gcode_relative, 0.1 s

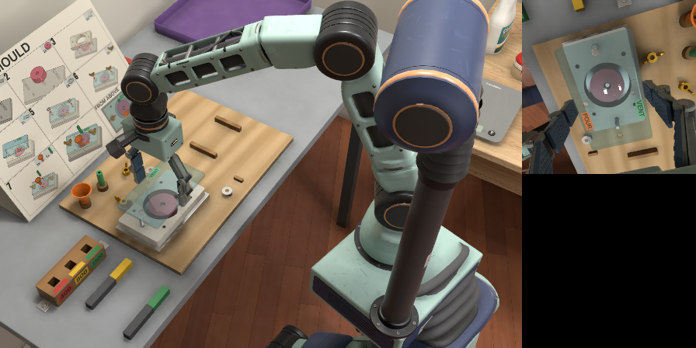R 411 273 95, 0 0 -100, 97 23 0, 99. Base. Camera -339 754 1124, 46 -47 -75, -71 -71 1

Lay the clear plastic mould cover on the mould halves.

G91 G1 X-0.4 Y1.4 Z-0.3 A0.0 B0.0 C0.0 S86.3
